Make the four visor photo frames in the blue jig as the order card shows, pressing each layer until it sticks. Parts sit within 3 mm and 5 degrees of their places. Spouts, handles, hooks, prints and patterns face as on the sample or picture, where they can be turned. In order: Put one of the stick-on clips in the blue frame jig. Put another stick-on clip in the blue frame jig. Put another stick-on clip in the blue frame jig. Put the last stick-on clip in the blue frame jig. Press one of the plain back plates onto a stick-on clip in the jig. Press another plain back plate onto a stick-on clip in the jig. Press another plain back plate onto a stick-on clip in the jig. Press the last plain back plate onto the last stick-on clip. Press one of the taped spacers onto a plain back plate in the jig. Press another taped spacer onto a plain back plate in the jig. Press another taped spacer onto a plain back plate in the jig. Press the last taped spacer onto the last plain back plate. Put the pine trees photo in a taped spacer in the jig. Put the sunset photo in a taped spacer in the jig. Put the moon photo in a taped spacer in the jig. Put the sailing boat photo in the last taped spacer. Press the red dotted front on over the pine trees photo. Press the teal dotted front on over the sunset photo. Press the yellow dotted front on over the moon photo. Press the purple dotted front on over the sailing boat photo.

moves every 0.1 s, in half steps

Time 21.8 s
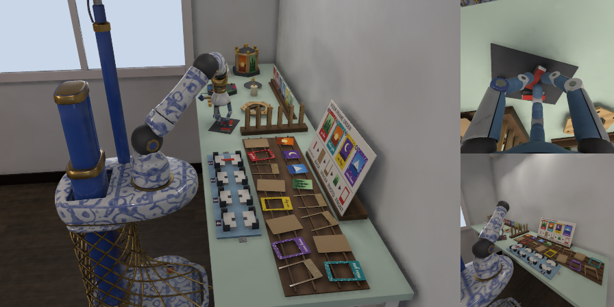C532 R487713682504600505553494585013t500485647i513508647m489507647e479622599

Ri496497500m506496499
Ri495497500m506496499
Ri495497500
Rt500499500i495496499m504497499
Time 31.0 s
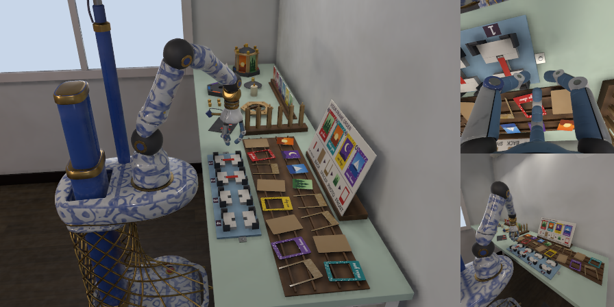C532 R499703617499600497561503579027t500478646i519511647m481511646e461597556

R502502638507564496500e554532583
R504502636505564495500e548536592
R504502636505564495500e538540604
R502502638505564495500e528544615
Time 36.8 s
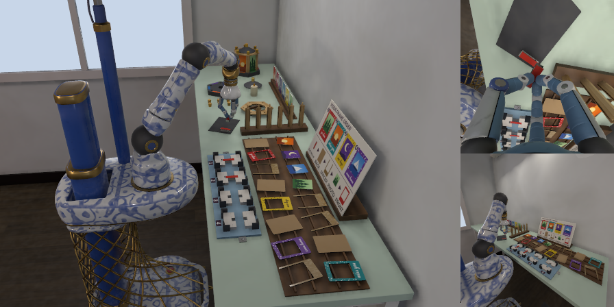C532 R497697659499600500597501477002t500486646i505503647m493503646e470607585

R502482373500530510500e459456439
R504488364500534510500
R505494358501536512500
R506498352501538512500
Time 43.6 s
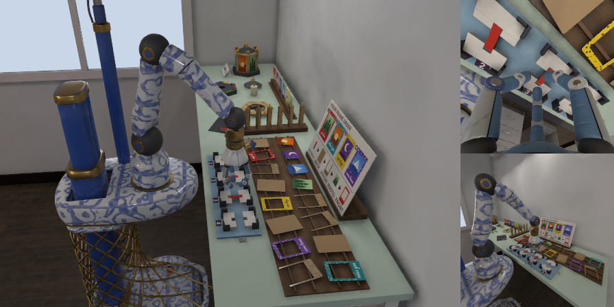C532 R502703542501600501532501405025t500479647i518511647m482510646e444592551

R495498611500436500500
R493502624500428500500
R492502628500424500500
R491502631502422500500
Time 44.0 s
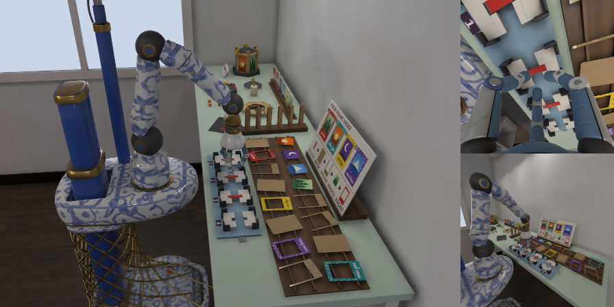C532 R500703568501600500574499433027t500479647i519511647m482511646e440591557

R490504629502424498500
R491504631502424498500
R493502630502424500500
R493502630502422500500
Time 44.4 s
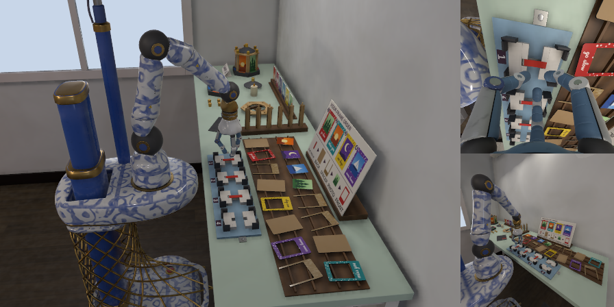C532 R498703595502600499598498482027t500479647i519511647m482511646e442591561

R493502630502422500500
R491502631504424497500
R493502630504424497500e562520532
R491502631504424499500
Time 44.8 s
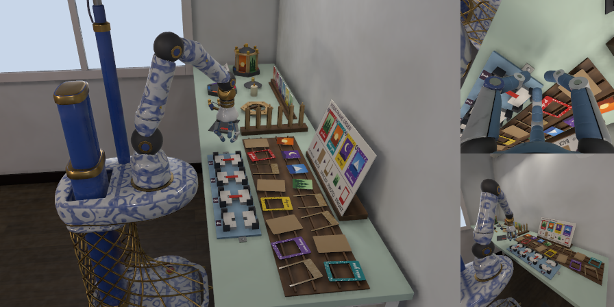C532 R495703623503600501593497537027t500479647i519511647m482511646e452594565

R493502630504424499500
R493502630504424497500
R492502628504424497500
R492504618504430499500
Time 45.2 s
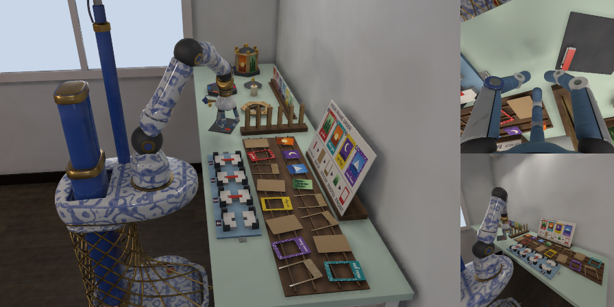C532 R493703650503600503561496579027t500479647i519511647m481511646e466602575

R495508601504438499500
R498516576504454499500
R500526549502470498500
R501528526502484498500
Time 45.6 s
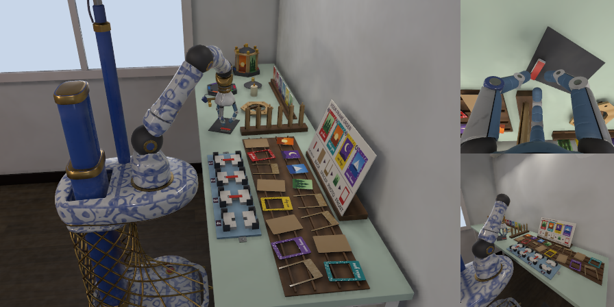C532 R492706665503600505534495594027t500479647i519511647m481511646e475610585

R502522510502494500500
R504514499
hold
hold
hold
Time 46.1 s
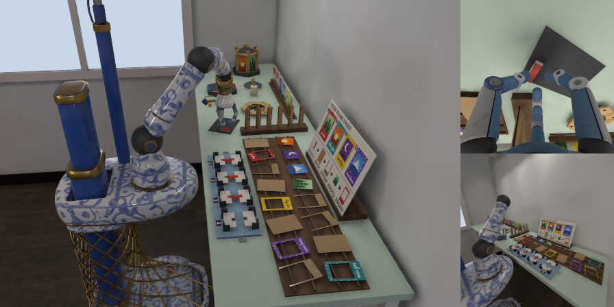C532 R492708666503600505533494594027t500479647i519511647m481511646e476612586

hold
hold
R501500496
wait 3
R504506497
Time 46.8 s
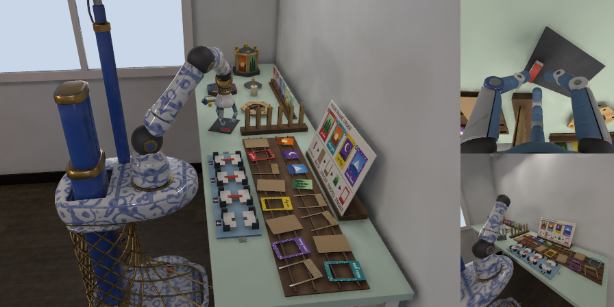C532 R492708666503600505533494594027t500479647i519511647m481511646e476611586

R504512497
R504520497
R504524497
R502522498
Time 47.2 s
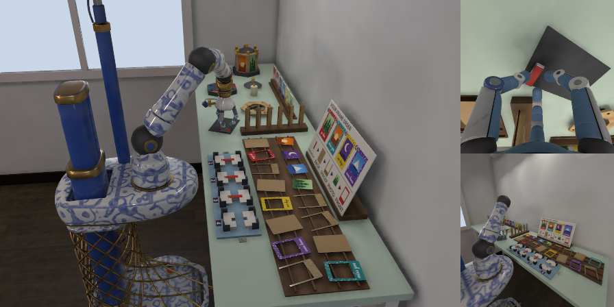C532 R492712666503600505533494594027t500479647i519511647m481511646e477613587

R502516498
hold
R504504497
Rt500503500i498498500m502499500
Rt500505500i496497500m504498500
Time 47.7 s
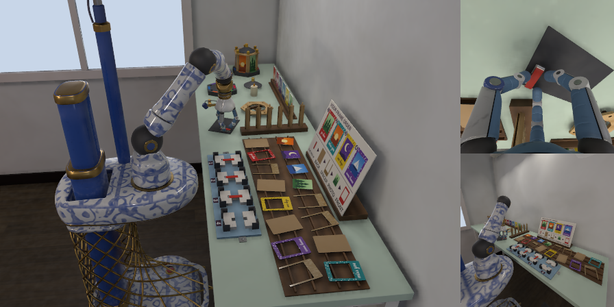C532 R492713666503600505533494594026t500479647i519511647m482511646e477613588

Rt500505500i496497500
Rt500505500i495498500m504498500
Rt500505500i495498500m504498500
Rt500501500i495497500m504498500
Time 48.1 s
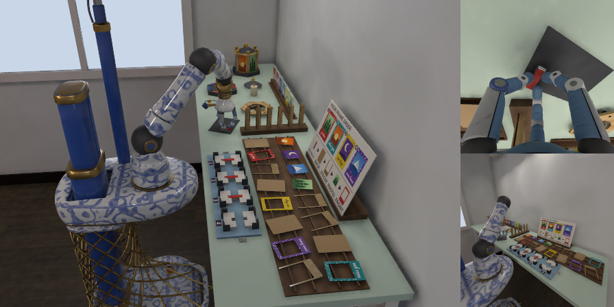C532 R492713666503600505533494594015t500485647i514508647m486508647e477613588

Rt500499500i495497500m504497500
Ri495496500m499500500
Ri495496500
Ri494496499
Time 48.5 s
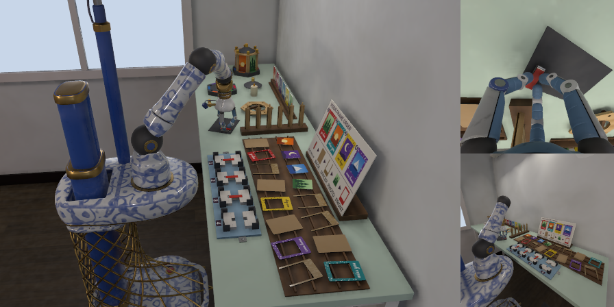C532 R492713666503600506533494594012t500484647i509506648m487508647e477613588

Rt500502499i497497498m502499499
Rt500506497i494495495m507496497
Rt500507497i494495495m508495496
hold
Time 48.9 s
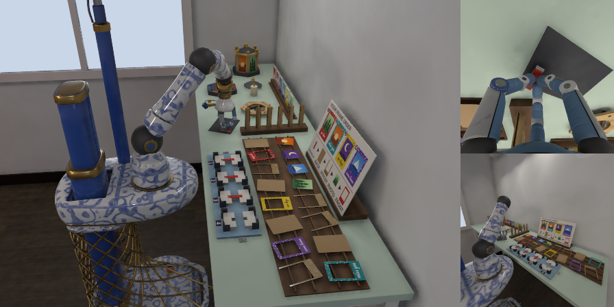C532 R492713666503600506533494594004t500487645i505505646m491506645e477613588

hold
R503496495
R503484493
R503466485500498500500
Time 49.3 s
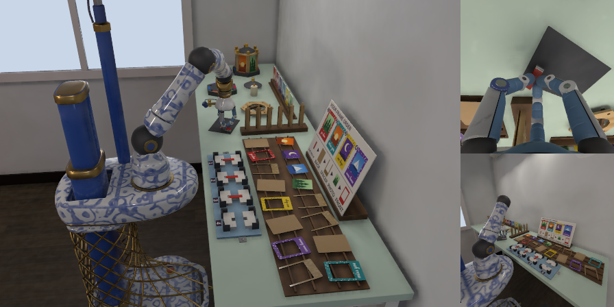C532 R492711665503600505533494594003t500487646i505504645m492505644e476612587

R504454473498496500500
R507456447496496501500e483478477
R510468422494494501500
R511484396494492501500
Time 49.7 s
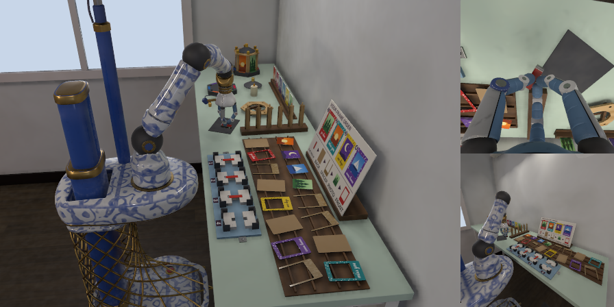C532 R493702653503600503529497596003t500487646i505504645m492505644e473606578

R511496379492490502500
R514502370490490502500
R515504368490490502500
R513504368490490502500
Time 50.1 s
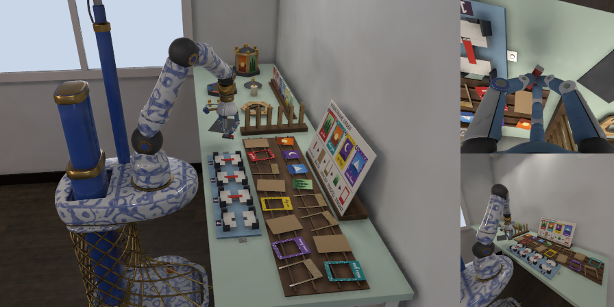C532 R495702627503600497522502597003t500487646i505504645m492505644e464599565

R513502367490490502500
R513502367490490500500
R513502368490490500500
R513502368490488500500
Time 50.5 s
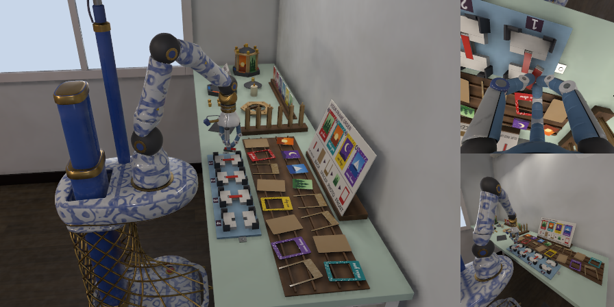C532 R497703599503600491515508599003t500487646i505504645m492505644e450593558

R515502368490488500500
R513504368490490500500
R513504368490490500500
R515502368491490498500
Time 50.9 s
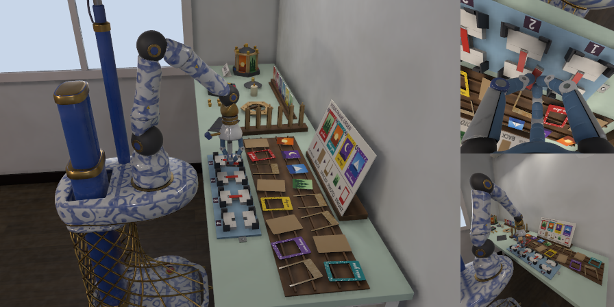C532 R500703572504599485507514599003t500487646i505504645m492505644e440591558

R516502370491490498500
R514502370489490498500
R515502368489488498500
R515502368489488498500
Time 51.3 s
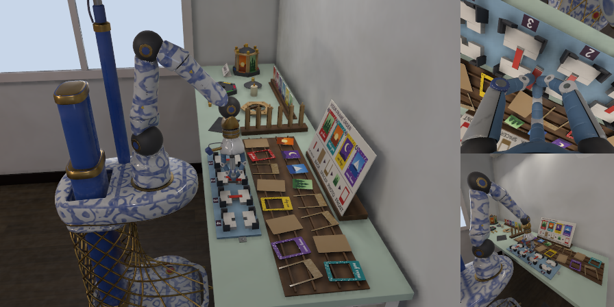C532 R502703545507598480500520598003t500487646i505504645m492505644e438591556

R518502370489490496500
R518502372489490496500
R516504374491490496500
R515506386491490498500
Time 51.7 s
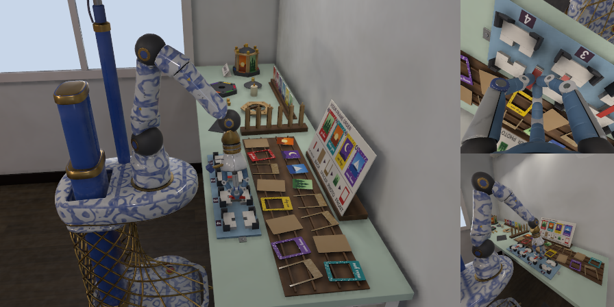C532 R504703519511596475494525596003t500487646i505504645m492505644e441591550

R512508403491492498500
R510516432493494497500e492500491
R509522457
R508522478
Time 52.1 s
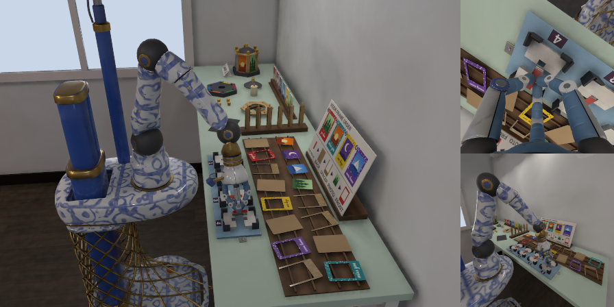C532 R505706506513595473491529595003t500487646i505504645m492505644e444593541

R507516492
R506508499
hold
hold
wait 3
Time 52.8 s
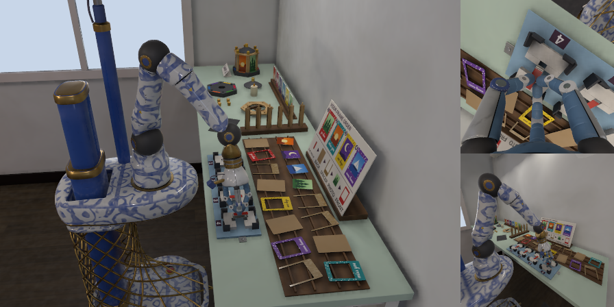C532 R506707506513595472491529595003t500487646i505504645m492505644e445594540

R504504499
hold
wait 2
R502508498494498493500
R500514498489496488500
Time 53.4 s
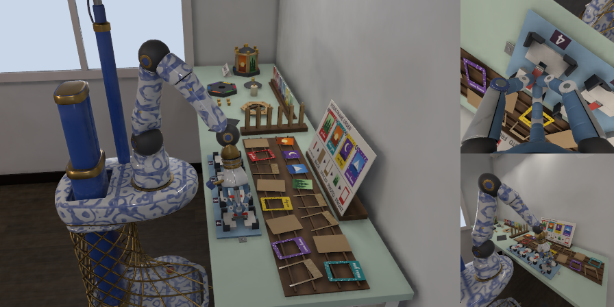C532 R506708506516594470491532594003t500487646i505504645m492505644e445593541

R500514500
R502512500
R501508496
R500504498499500504500
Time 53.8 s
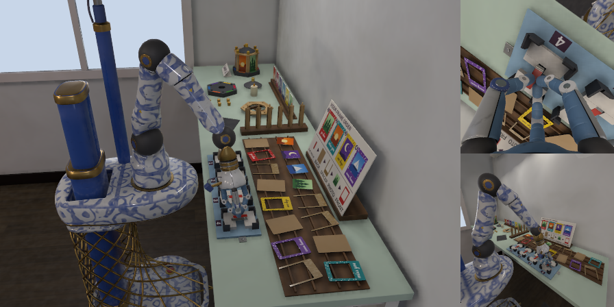C532 R505710506518593468491534594003t500487646i505504645m492505644e445593541

R502504500498500511500
R506506499499502516500
R506506501502502512500
R505504503505500505500
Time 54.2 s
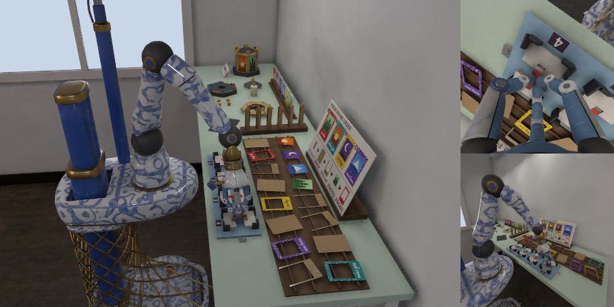C532 R505710507510594468489533594003t500487646i504504645m492505644e447594540

R504504501513500501500
R505506495519500502500
R505508493521500504500
R505510495519500502500
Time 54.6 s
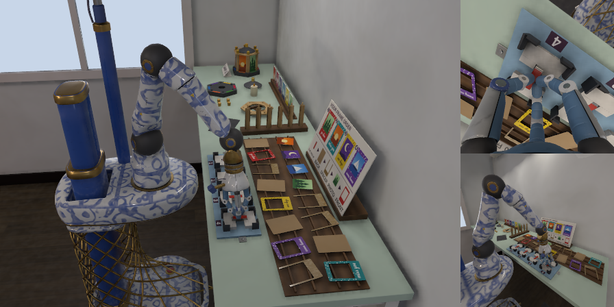C532 R505711506509598480488521597003t500486646i504503645m491504644e447595536

R505510497515500501500
R505510497510500500500
hold
hold
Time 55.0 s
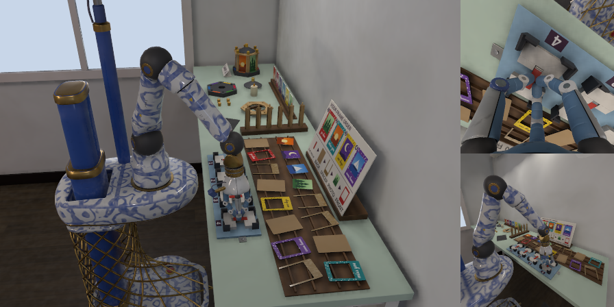C532 R505712506509599485489516598003t500486646i505503645m492504644e447596532

hold
R504502497t500504498i497498498m502499499
R505500497t500501499i503501500m499501501
Rt500497500i509504501m494504502
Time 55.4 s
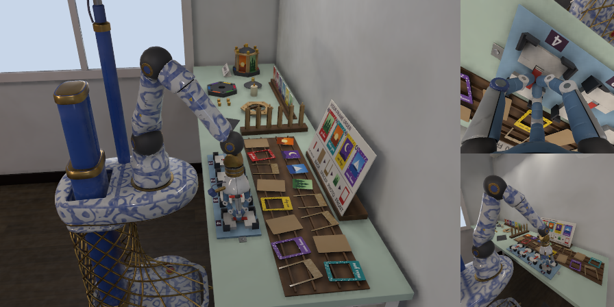C532 R505712506509599485489516598005t500486646i506504645m491505645e447596532

Rt500496501i511505502m493504502
Rt500496501
Ri507504502
Ri507504502
Ri507504503m498502501
R504504497i508504503
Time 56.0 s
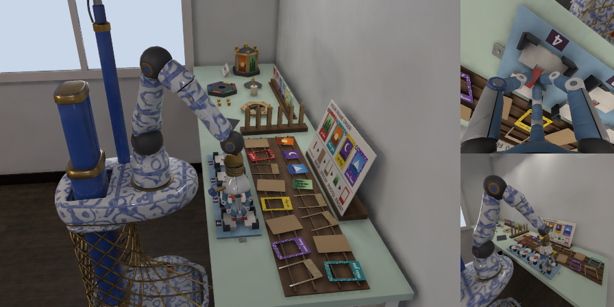C532 R505712506509599485488516598016t500482647i512507645m486508646e447596532

R502496498i508505503
R502486500i509505503
R506472511i507504503m499500500
R510462527502502500500t500497500i502501500m498501500
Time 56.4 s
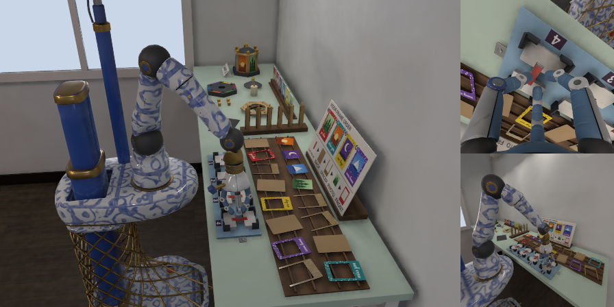C532 R505708507509599485489516598024t500482647i520512648m484510647e446595535

R515468552506506499500t500491500i503502499m493504500
R518480578507510496500t500486500i507504499m489507500
R524492603509514496500t500483500i512507499m485508500
R526500623511516494500t500483500i515509500m484509500
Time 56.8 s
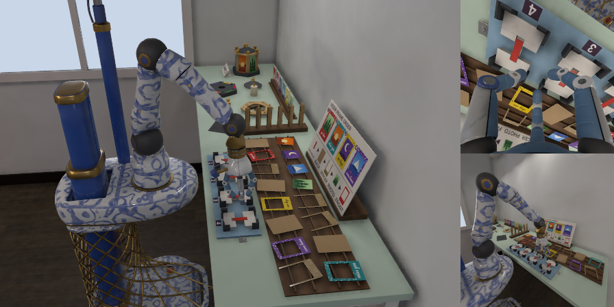C532 R508703523510599488496512599045t500469647i526515647m474515647e443593543

R528504631511516494500t500482500i516509500m483509500
R528502633511516494500t500485500i514508500m486508500
R530502633513516493500
R530504633513516493500
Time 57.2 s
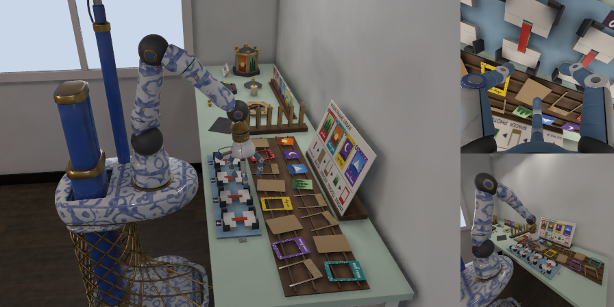C532 R513703550514599494508505600083t500450647i543525647m457525647e444592550

R530504635511516492500
R528504635511516492500
R528502635511516492500
R529502637511516492500e532508524
